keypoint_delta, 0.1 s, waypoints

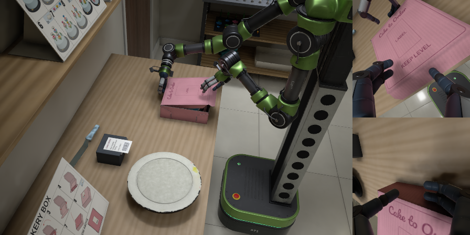R -26 1146 1438, -18 86 -47, 8 49 87, 44, tips 0 -31 130, 12 31 131, -12 30 131. L 230 1066 1394, -52 85 9, 72 38 58, 74, tips 0 46 146, 12 -45 146, -12 -45 146. Base. Camera 1221, 4 68 74, 100 -5 0

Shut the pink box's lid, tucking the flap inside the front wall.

R500500500500498496501502504t500500499i500500500m500500500 L492474495530506502519521493t500500499i500501500m500500500 B500500500
